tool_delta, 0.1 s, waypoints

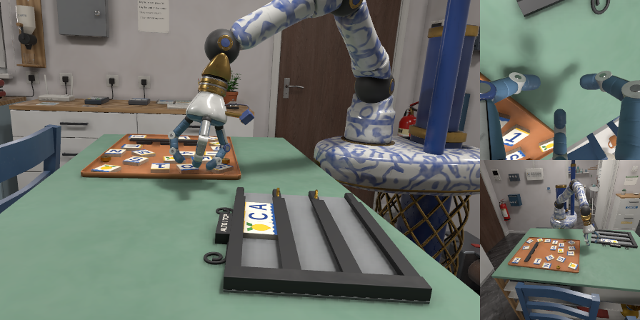R -85 198 751, -18 95 -26, -76 -30 -58, 57, tips 0 -36 138, 32 18 138, -32 18 139. Base. Camera 259, 1 24 97, 100 -4 0

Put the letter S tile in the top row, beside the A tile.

R415511495500505520501t500500501i500500500m500500500 B500500500
